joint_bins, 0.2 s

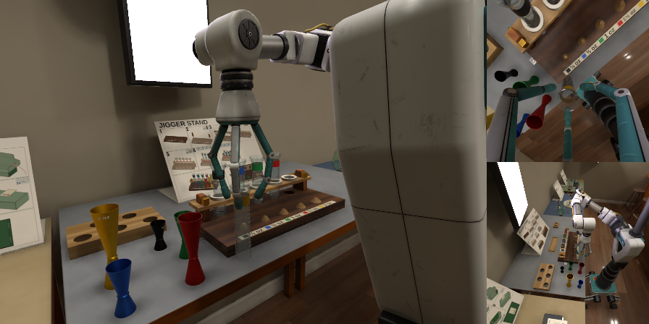R joints 121 31 -97 123 -70 84 79, 345 -22 133, 0 0 -100, -98 -18 0, 57, tips 0 -35 199, 31 17 199, -30 17 199. Torso joints 254. Base. Camera -12 303 308, 71 -67 -21, -69 -72 -3

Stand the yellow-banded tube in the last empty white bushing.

128 128 128 128 128 128 128 53 128 134 128 123 125 128 133 125 128 128 128 128 128
